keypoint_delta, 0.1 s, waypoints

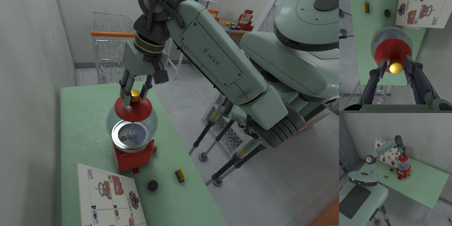R -38 296 334, -16 99 4, -83 -11 -55, 44. Base. Camera 1462, 15 72 68, 98 -21 0

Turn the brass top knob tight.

R485500504510497510544508475 B500500500
